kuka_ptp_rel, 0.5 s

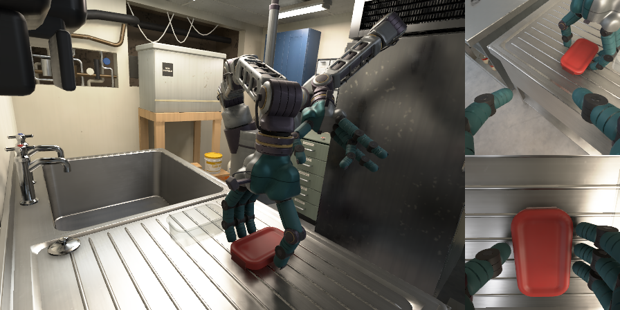R joints -14 77 -3 32 -19 75 153, 926 2 36, 2 -3 -100, -71 -71 1, 105, tips 0 -68 232, 37 65 234, 0 66 235, -37 66 235. L joints 53 27 63 140 46 -41 15, 691 182 201, 77 -8 -64, -11 -99 -2, 99, tips 0 65 231, 37 -161 210, 0 -63 234, -37 -161 210. Torso joints 103. Camera 1473 -32 407, -96 -9 -27, -11 99 7

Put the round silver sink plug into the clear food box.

R: PTP_REL {A1 -0.24, A2 -0.43, A3 -0.04, A4 -0.28, A5 0.10, A6 0.74, A7 -0.05}
R: GRIP(111.8)
R: SET_thumb({thumb_x 0.0, thumb_y 1.3, thumb_z 0.0})
R: SET_ring({ring_x 0.0, ring_y -1.7, ring_z 0.0})
L: GRIP(99.6)
